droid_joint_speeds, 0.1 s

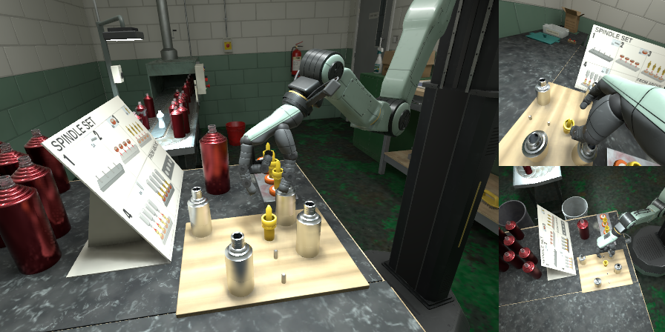R joints -21 21 103 -8 -83 41, 680 237 124, 9 33 -94, 97 -26 0, 27, tips 19 24 148, 20 88 150, 8 53 89, -13 48 80. Torso joints 736. Base. Camera 849 704 391, -25 -88 -41, -96 29 -4

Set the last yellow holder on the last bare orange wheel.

[-0.02, 0.01, -0.09, -0.02, 0.01, -0.01, 0.76, 0.000, 0.000, 0.000, 0.000, 0.000, 0.000, 0.000, 0.000, 0.000, 0.000, 0.000, 0.000, 0.000, 0.000, 0.000, 0.00]
